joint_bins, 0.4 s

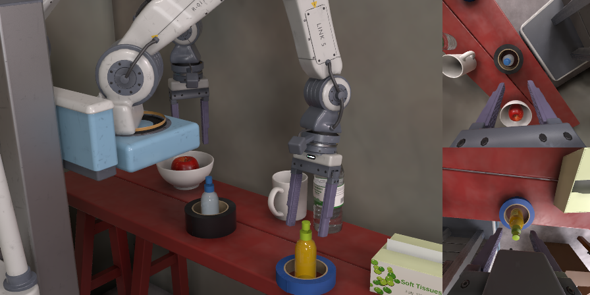R joints 48 41 125 -25 25 -24, 453 -444 615, -24 0 -97, 0 -100 0, 60. L joints -52 28 122 0 30 110, 500 -100 696, 0 0 -100, -84 54 0, 50. Torso joints 501. Camera -406 -1051 1134, 68 65 -33, 68 -73 -4

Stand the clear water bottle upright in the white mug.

105 89 121 177 160 103 192 128 128 128 128 128 128 160 128
